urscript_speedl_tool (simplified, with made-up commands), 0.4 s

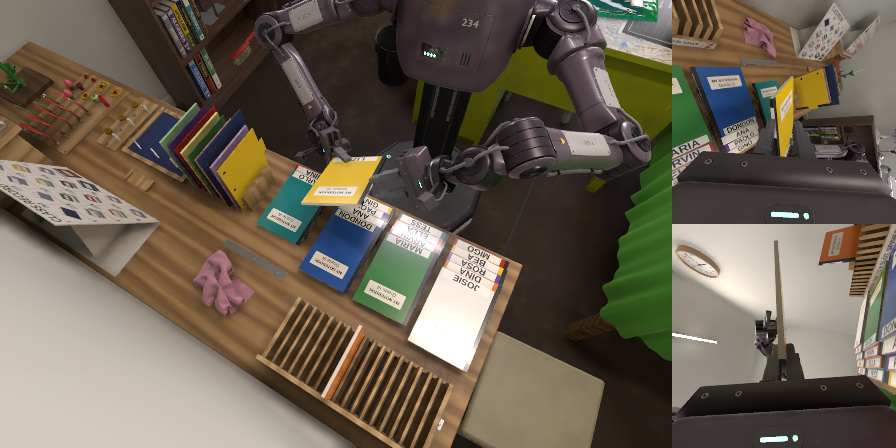R -32 792 556, 41 -48 -78, 16 87 -46, 7. L 39 664 403, -78 58 22, -36 -71 60, 24. Base. Camera 950, -7 90 43, 100 8 0

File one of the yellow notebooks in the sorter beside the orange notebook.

right: speedl(in_tool([0.002, -0.004, 0.039, 0.13, -0.05, 0.00]), a=5)
right: rq_move(255)
left: speedl(in_tool([0.022, 0.002, -0.053, -0.07, -0.01, -0.08]), a=5)
left: rq_move(199)
set_base([0.000, 0.000, 0.000])
